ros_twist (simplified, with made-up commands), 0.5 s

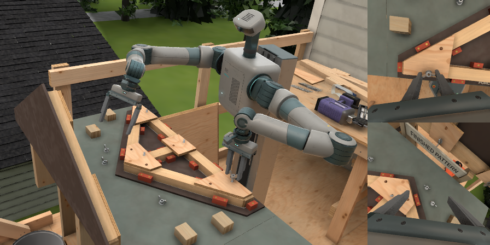R 729 57 161, 38 17 -91, 67 -73 15, 128. L 341 435 89, 0 -1 -100, 45 -89 1, 43. Base. Camera 1085 1395 977, -40 -77 -49, -91 41 9

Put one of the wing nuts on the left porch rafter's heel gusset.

right_twist: {linear: {x: 0.000, y: 0.000, z: 0.000}, angular: {x: 0.00, y: 0.00, z: 0.00}}
right_gripper: {position: 0.128}
left_twist: {linear: {x: -0.002, y: -0.001, z: -0.012}, angular: {x: 0.02, y: 0.01, z: 0.00}}
left_gripper: {position: 0.033}
cmd_vel: {linear: {x: 0.000, y: 0.000}, angular: {z: 0.000}}
